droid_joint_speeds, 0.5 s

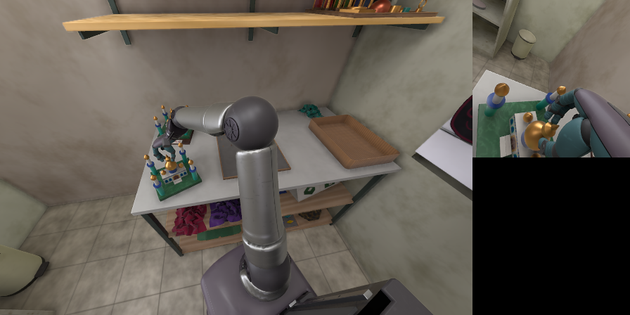R joints 10 28 22 86 25 44 -62, 592 152 968, 0 1 -100, 58 82 1, 29, tips 15 25 124, 24 69 125, 6 68 125, -10 41 66, -21 39 59. Torso joints 578. Base. Camera 14 115 1466, 62 -33 -71, -47 -88 0

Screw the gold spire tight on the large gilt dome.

[-0.11, 0.59, 0.22, -0.90, -0.37, 1.24, -0.94, 0.70, 0.000, 0.000, 0.000, 0.000, 0.000, 0.000, 0.000, 0.000, 0.000, 0.000, 0.000, 0.000, 0.000, 0.000, 0.000, 0.000, 0.000, 0.000, 0.000]
